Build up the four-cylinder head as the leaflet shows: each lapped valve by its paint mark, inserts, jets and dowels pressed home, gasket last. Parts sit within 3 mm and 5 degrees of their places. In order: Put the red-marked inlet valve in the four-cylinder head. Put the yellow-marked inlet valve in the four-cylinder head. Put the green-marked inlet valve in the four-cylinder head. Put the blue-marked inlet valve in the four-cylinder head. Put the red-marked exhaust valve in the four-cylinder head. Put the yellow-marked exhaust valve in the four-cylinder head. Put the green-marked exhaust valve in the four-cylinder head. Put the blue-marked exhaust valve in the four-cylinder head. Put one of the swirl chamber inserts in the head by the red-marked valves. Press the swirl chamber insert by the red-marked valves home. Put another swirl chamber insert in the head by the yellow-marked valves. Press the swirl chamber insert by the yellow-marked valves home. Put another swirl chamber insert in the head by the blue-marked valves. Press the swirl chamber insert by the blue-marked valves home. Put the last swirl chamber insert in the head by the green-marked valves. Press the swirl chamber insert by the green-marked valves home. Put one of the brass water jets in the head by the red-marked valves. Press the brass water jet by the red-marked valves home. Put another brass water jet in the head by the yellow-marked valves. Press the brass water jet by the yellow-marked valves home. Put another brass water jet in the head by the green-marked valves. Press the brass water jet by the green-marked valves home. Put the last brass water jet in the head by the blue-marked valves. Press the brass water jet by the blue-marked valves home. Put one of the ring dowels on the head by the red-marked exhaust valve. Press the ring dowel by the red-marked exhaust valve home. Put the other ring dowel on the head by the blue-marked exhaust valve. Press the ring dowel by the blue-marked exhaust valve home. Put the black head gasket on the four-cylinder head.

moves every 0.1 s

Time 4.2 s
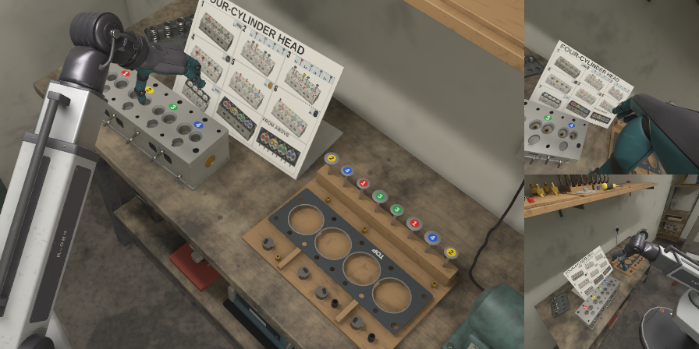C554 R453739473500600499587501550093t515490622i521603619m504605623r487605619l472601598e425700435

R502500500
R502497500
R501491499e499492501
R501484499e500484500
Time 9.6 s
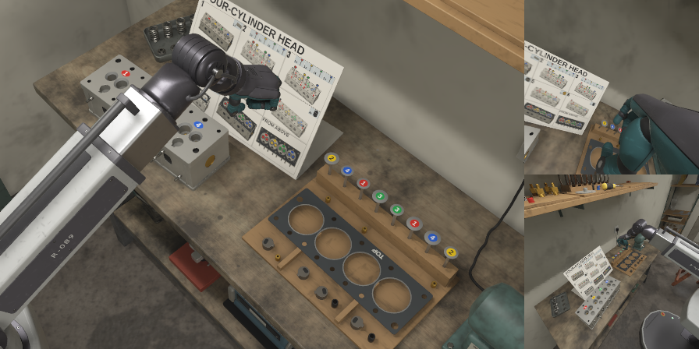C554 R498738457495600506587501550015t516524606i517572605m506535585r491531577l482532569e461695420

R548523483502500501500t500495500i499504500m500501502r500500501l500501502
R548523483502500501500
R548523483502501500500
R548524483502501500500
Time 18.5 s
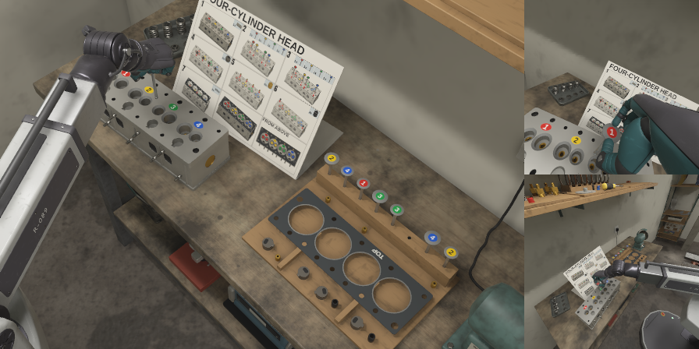C554 R435766511487597520573496568007t518527604i518567605m507533572r492529566l483531559e417721456

R459501531501498501500
R460502529501498501500
R466503524501498501500
R475503518
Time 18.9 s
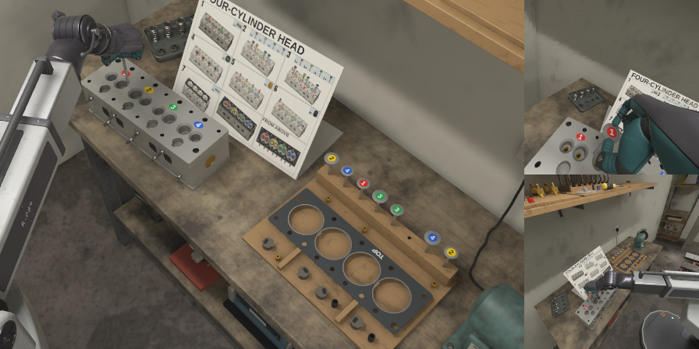C554 R419767523485597520572496570007t518527604i518567605m507533572r492529566l483531559e404722467

R485503510
R494503504500499500500
R499502501
hold
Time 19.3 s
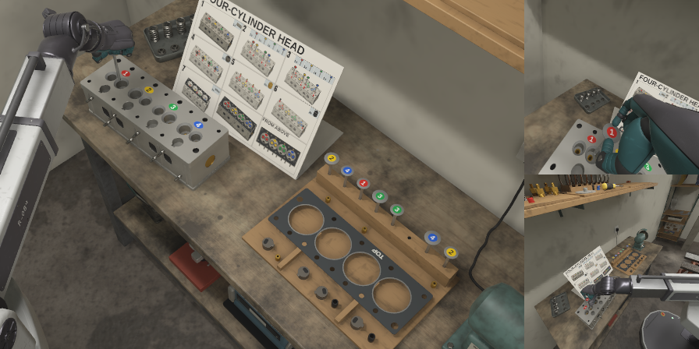C554 R413769527485597520571496571007t518527604i518567605m507533572r492529566l483531559e401723469

hold
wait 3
R503499500
hold
hold
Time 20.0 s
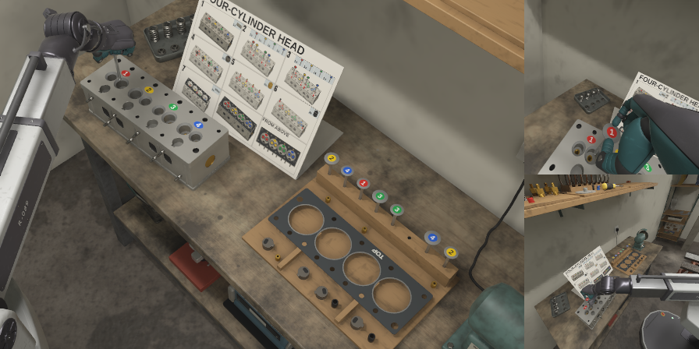C554 R414769527485597520571496571007t518527604i518567605m507533572r492529566l483531559e401723469

hold
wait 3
R500506500501500499500
R499514500
R499518501500500498500
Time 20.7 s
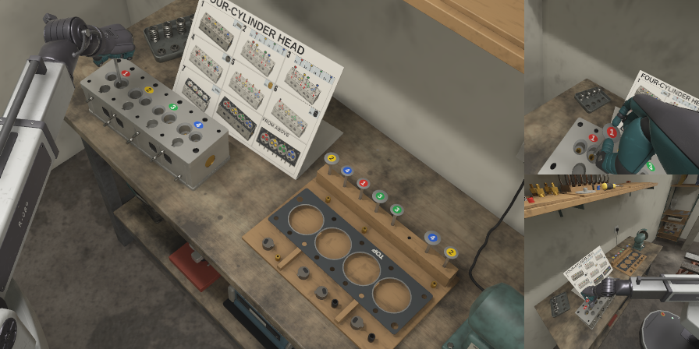C554 R413773527486597521571495571007t518527604i518567605m507533572r492529566l483531559e400726469

R500517501
R501515500500500499500
R501512499
R501508499
